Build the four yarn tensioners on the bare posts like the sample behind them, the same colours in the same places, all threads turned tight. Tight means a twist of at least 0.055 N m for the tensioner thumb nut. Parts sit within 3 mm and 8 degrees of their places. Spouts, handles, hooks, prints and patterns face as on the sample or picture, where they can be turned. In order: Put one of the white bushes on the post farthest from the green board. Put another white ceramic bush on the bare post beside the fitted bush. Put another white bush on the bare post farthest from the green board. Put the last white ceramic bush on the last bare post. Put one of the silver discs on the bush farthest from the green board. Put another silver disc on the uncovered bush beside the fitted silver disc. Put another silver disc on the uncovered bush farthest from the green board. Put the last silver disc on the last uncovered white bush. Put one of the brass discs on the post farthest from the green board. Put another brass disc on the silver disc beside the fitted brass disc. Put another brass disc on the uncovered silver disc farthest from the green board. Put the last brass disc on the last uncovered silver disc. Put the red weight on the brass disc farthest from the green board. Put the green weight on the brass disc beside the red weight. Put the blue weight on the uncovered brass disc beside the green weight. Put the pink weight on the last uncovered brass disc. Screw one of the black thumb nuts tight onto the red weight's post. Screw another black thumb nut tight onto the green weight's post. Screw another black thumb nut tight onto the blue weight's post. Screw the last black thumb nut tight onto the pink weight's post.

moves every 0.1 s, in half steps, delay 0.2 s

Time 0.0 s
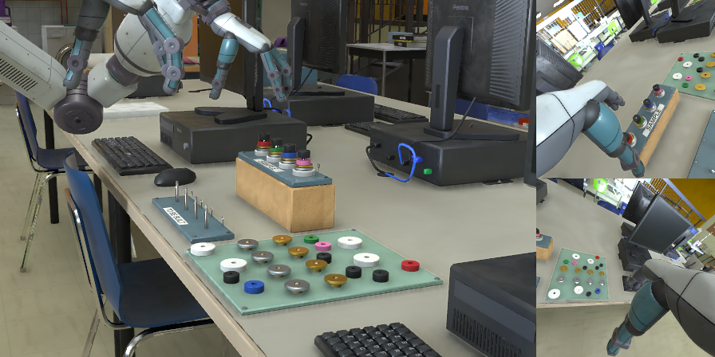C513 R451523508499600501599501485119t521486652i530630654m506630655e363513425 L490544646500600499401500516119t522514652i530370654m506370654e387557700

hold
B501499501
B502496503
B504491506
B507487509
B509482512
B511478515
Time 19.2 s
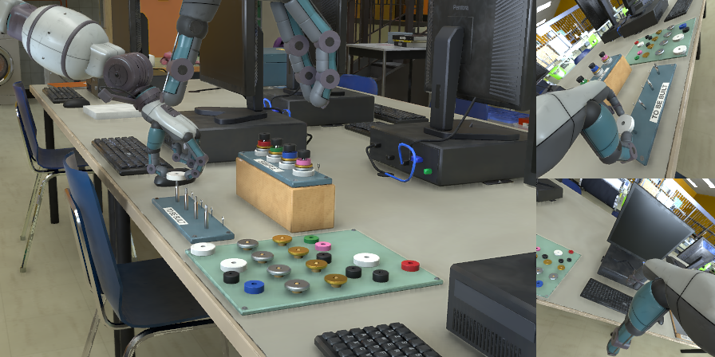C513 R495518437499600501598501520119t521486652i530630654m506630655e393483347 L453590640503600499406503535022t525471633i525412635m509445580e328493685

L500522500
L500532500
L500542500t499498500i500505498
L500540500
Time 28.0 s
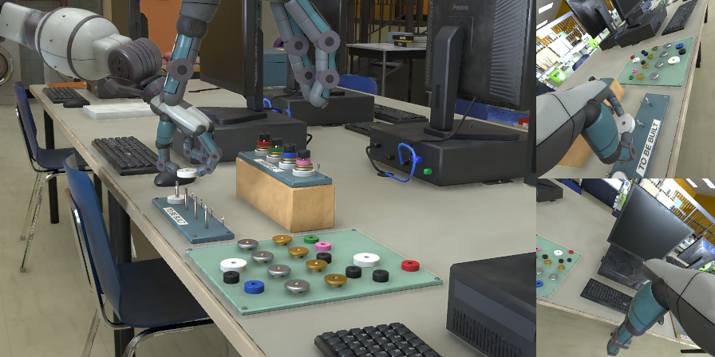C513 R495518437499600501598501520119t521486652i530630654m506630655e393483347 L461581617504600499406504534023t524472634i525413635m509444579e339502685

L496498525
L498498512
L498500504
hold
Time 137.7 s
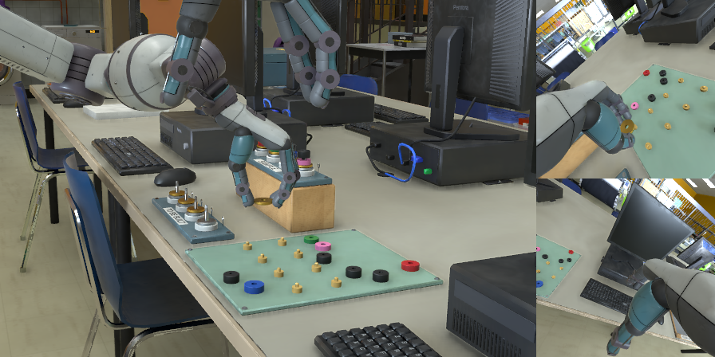C513 R495518437499600501598501520119t521486652i530630654m506630655e393483347 L498579568500600501400500492028t521468653i533418654m509420654e400535658

L454500543499536502500e432460549
L452500542499536502500
L452502542499536502500
L454498543499536502500
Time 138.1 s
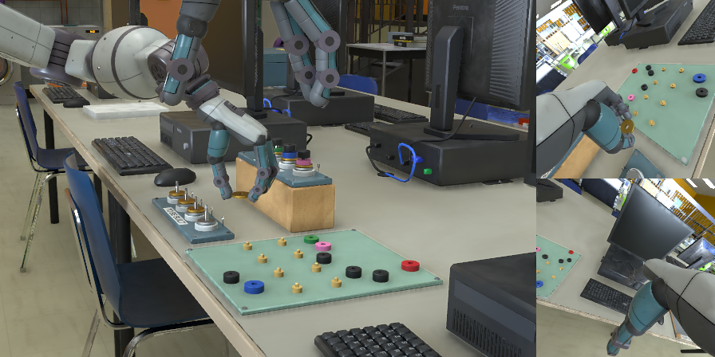C513 R495518437499600501598501520119t521486652i530630654m506630655e393483347 L488578577500600501402500518028t521468653i533418654m509420654e385527669

L455500541497536501500
L460500535499536502500
L468500530499536502500
L480500521499530502500
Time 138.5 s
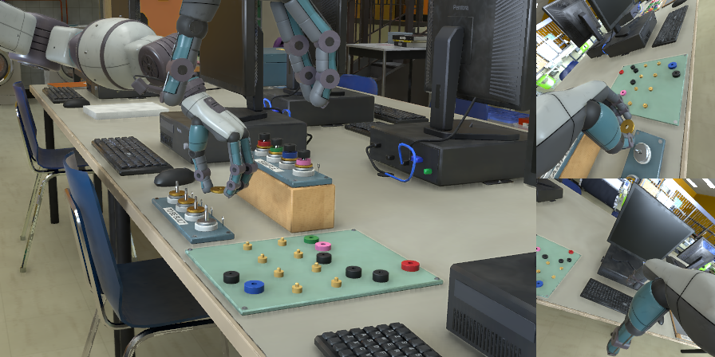C513 R495518437499600501598501520119t521486652i530630654m506630655e393483347 L478578586501600501410500543028t521468653i533418654m509420654e371519677

L486500513499524502500
L493500508499514502500
L497500505499506502500
L499502502499502502500
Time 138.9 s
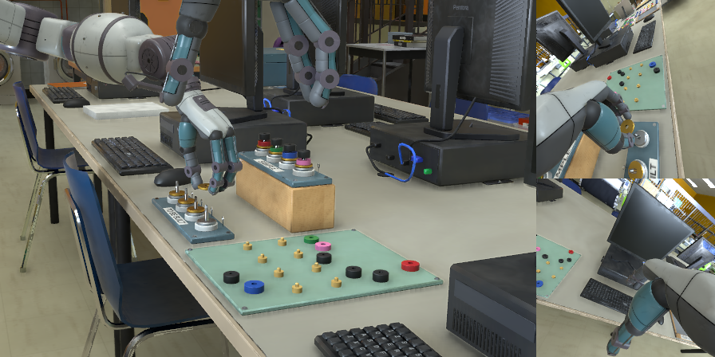C513 R495518437499600501598501520119t521486652i530630654m506630655e393484347 L473578590501600501422500562028t521468653i533418654m509420654e365514680

hold
L500500500
hold
L500500500
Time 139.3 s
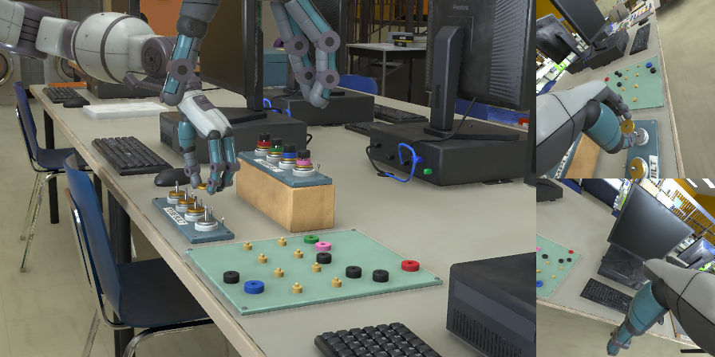C513 R495518437499600501598501520119t521486652i530630654m506630655e393484347 L472578591500600500424500564028t521468653i533418654m509420654e365514680

L500510500
L500520500
L500526500
L499528502e501502498
L499524502
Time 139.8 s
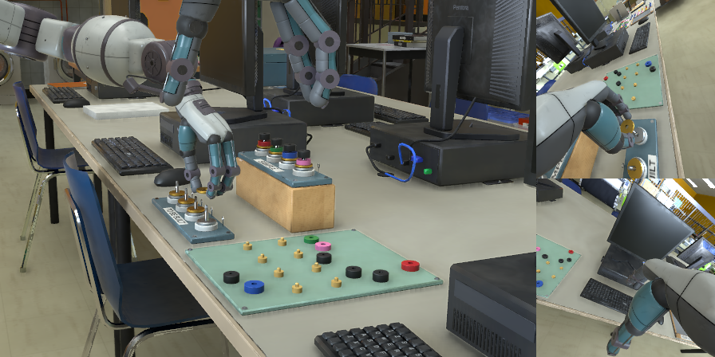C513 R495518437499600501598501520119t521486652i530630654m506630655e393484347 L472581591500600500424500564028t521468653i533418654m509420654e365515680

L502518501
L500518500
L500518500
L500518500
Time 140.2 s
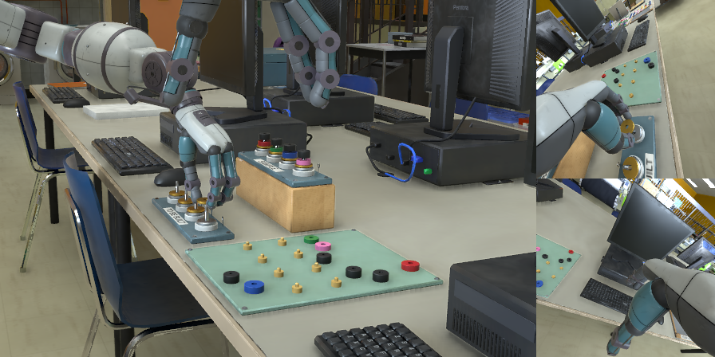C513 R495518437499600501598501520119t521486652i530630654m506630655e393483347 L472586591500600500423500564028t521468653i533418654m509420654e365516680

L500520500
L500522500
L500524500
L500520500
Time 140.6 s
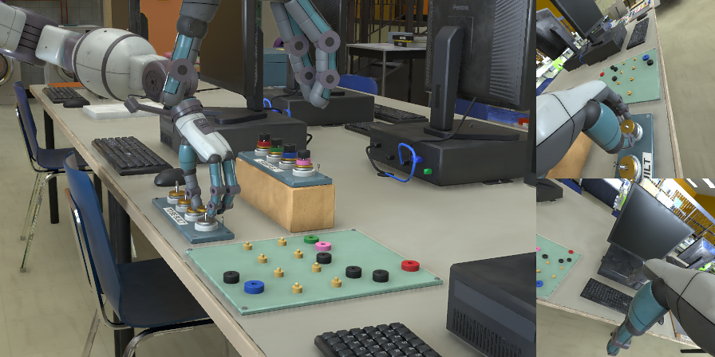C513 R495518437499600501598501520119t521486652i530630654m506630655e393483347 L472590591500600500423500564028t521468653i533418654m509420654e365517679

L500516500
L500508500
hold
hold
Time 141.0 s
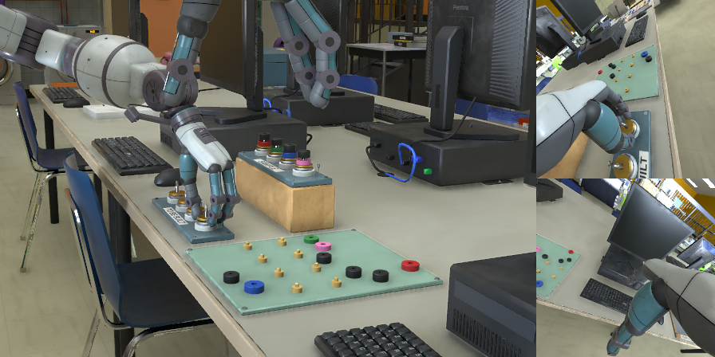C513 R495518437499600501598501520119t521486652i530630654m506630655e393483347 L473594591500600500423500564028t521468653i533418654m509420654e365519679

Lt500497500i500501500m500502500
L500500500t500501500i500501500m500501500
Li500499500m500499500
L500498500
L500492500t500501500i500498500m500498500
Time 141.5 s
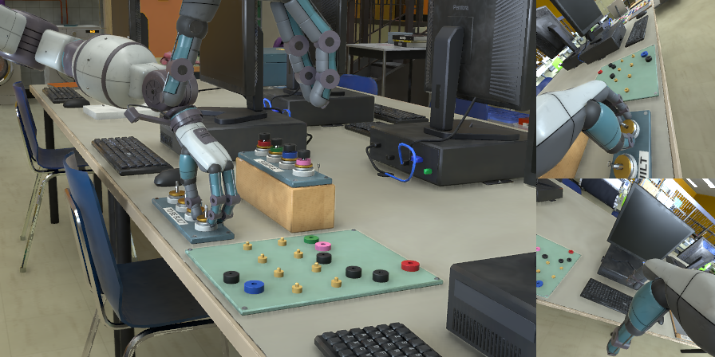C513 R495518437499600501598501520119t521486652i530630654m506630655e393483347 L472594591500600500423500564030t521469654i533418654m509420655e365519679

L500482500i500498500m500498500
L500460500t500502500i500497500m500497500
L500442500t500501500i500499500m500496500
L500444500i500499500
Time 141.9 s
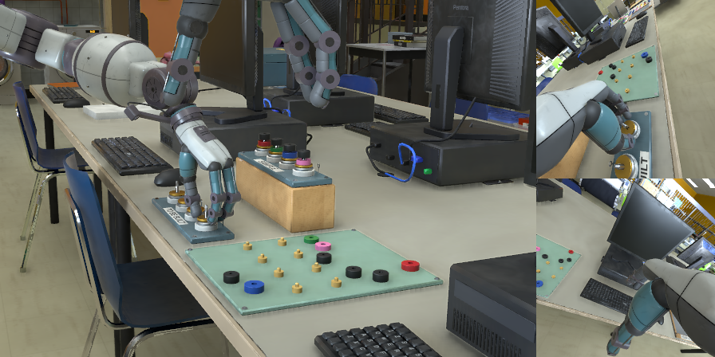C513 R495518437499600501598501520119t521486652i530630654m506630655e393483347 L472592591500600500423500564032t521470654i533416654m509418655e365518679

L500456500
L502470501t500499500
L500482500
L500494500
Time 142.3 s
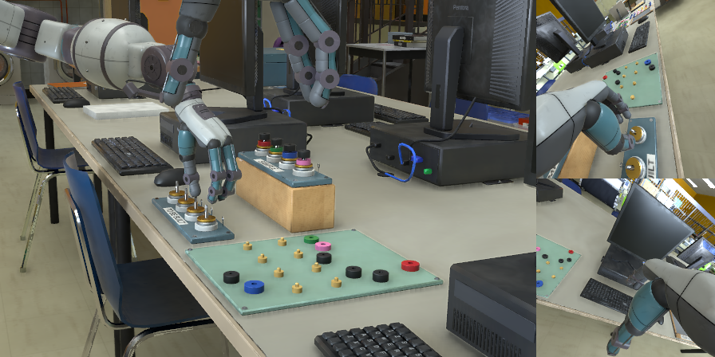C513 R495518437499600501598501520119t521486652i530630654m506630655e393483347 L472580591500600500423500564036t521471654i533414654m509414655e365514680

L500498500
hold
hold
Lt500501500i500497501
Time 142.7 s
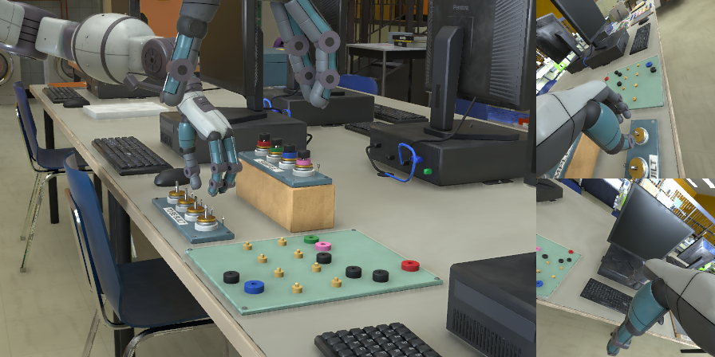C513 R495518437499600501598501520119t521486652i530630654m506630655e393483347 L472579591500600500423500564035t521470654i533414654m509414655e365514680

Lt500510502i498487503m499510493
Lt500526502i496475503m498526473
Lt501535500i492468500m499528454
Lt501534496i493471496m500518454
Li492481495m501504470
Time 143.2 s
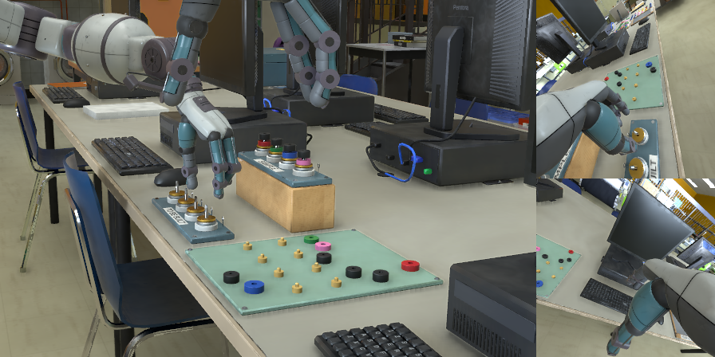C513 R495518437499600501598501520119t521486652i530630654m506630655e393483347 L472579591500600500423500564051t521486656i531395658m508434637e365514680

Lt500510497m501503487
Lm501502492
hold
Lt500494501i500501500m500500496
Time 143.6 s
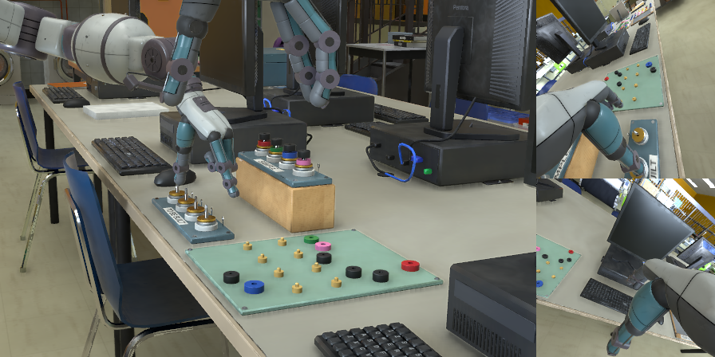C513 R495518437499600501598501520119t521486652i530630654m506630655e393483347 L472579591500600500423500564084t522513652i522371653m508445598e365514680

L507500495500496500500t500490502i500505502e506496501
L517502489500492500500t500487501i500508501
L533502481501488498500t500488500i500510501
L546504475501484498500t500488500i500510500
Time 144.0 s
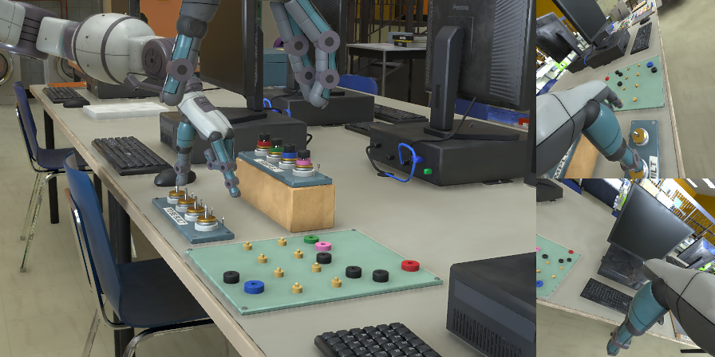C513 R495518437499600501598501520119t521486652i530630654m506630655e393483347 L474579590500600500422500562073t522504653i522376654m508446593e367514680

L562504466499480497500t500489500i500510500
L578504458499480497500t500490498i500510500
L587506449501480498500t500490492i499510499
L591506447501480498500t502489485i500511494e591534450
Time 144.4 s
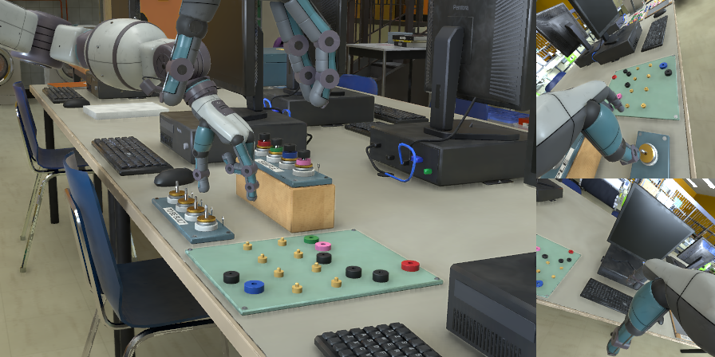C513 R495518437499600501598501520119t521486652i530630654m506630655e393483347 L486580583501600499414501552052t522490653i522389654m508446593e379521674

L591506445501480498500t502490482i501511488e592530443
L593506446501480498500t502493487i503510484e587528440
L592506448499480497500t501493494i503509487e583528436
L592506448500480496500t500494499i502509493e579526434
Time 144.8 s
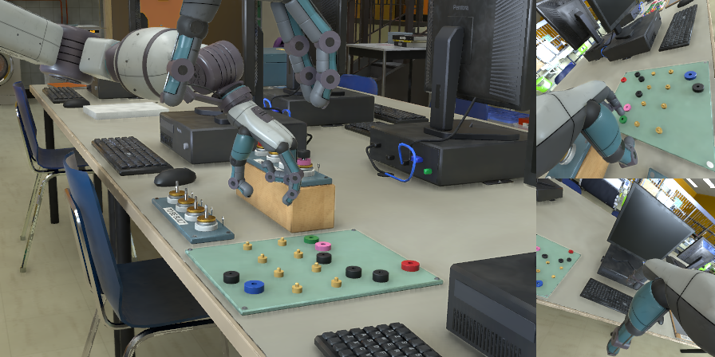C513 R495518437499600500598501520119t521486652i530630654m506630655e393483347 L505581572500600500408500539031t524477635i523405643m508446593e398527663

L592506448502480496500t500495500i501503497e579524429
L593506446502480496500t499500500i501503499e578520424
L593506446500480496500t500501500i500502500e574514422
L592506448500480496500t500500499i500502500
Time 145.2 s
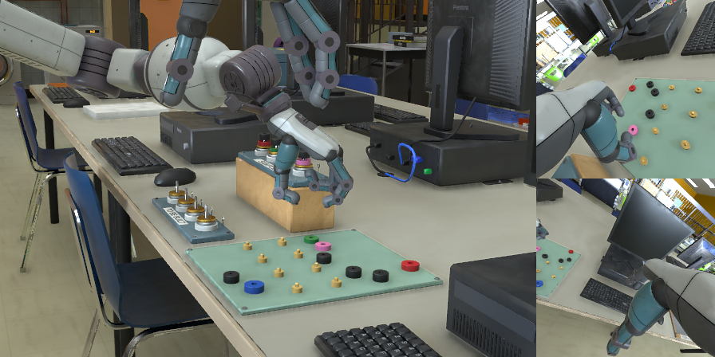C513 R495518437499600500598501520119t521486652i530630654m506630655e393484347 L525582561501600500403501525022t524471634i525412635m508446593e415532648

L592510448502482496500
L591512447501482498500t500496499i500503499m500500497
L587520449501480498500t500499500i500501500m500499500
L579526455500480496500i500499500m500500501
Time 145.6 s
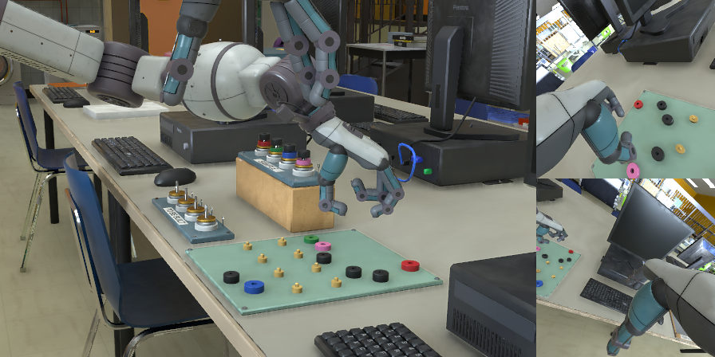C513 R495518437499600500598501520119t521486652i530630654m506630655e393484347 L544584550501600500401501511020t524471633i525414635m508446592e429534630

L563534464500480496500i500499500e538506425
L547538473502480496500i500499500
L528534486502484496500
L513530493500488496500
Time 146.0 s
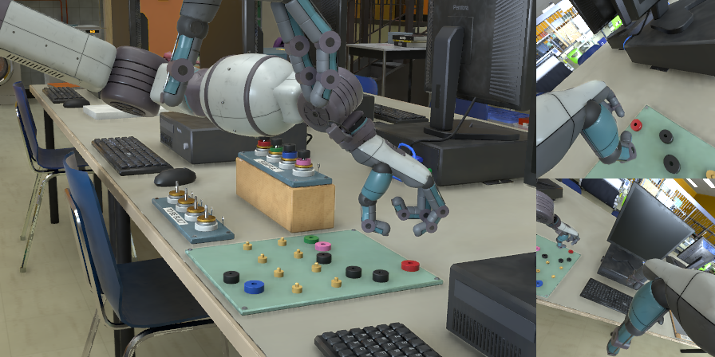C513 R495518437499600501598501520119t521486652i530630654m506630655e393484347 L557590542502600500400502498020t524470633i525414635m508446593e437535616

L504520500500492496500
L502512501501496498500
hold
hold
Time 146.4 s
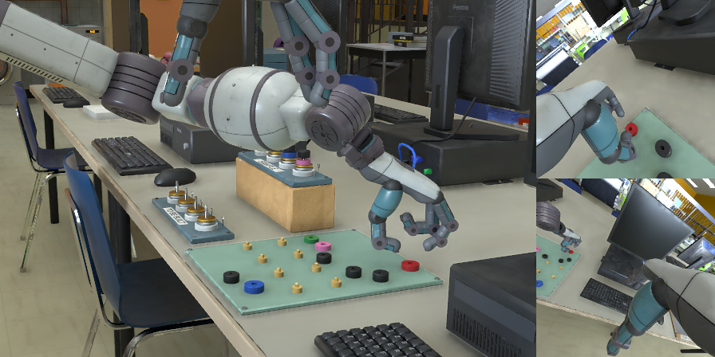C513 R495518437499600501598501520119t521486652i530630654m506630655e393483347 L560595541504600500401504490020t524470633i525414635m508446593e439538609

L501500498500500500500
hold
L500502500
L498510499
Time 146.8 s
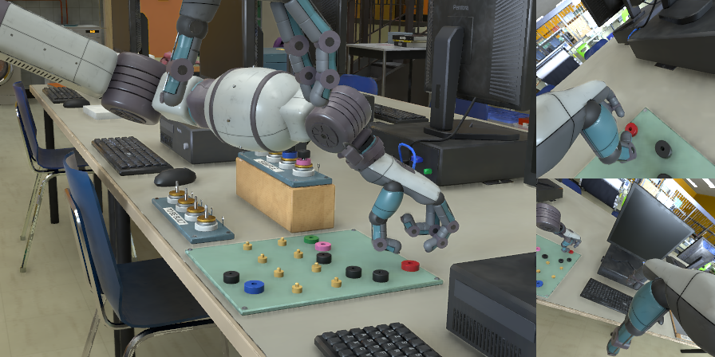C513 R495518437499600501598501520119t521486652i530630654m506630655e393483347 L560595541504600500401504490020t524470633i525414635m508446593e439538609

L498524499
L498532499
L500532500
L500524500
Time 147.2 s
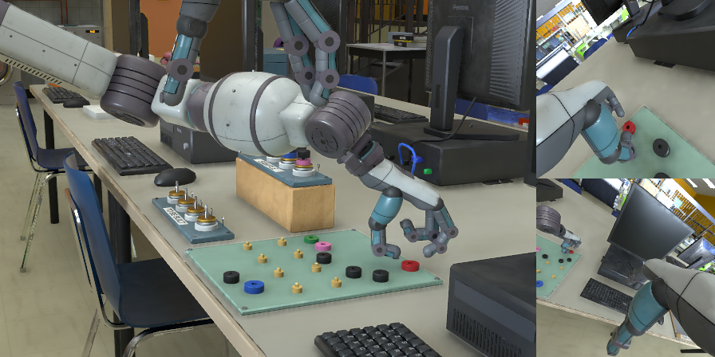C513 R495518437499600501598501520119t521486652i530630654m506630655e393483347 L560599541503600500401503490020t524470633i525414635m508446593e438539609

L500514500
hold
L499504502
Lt500500501
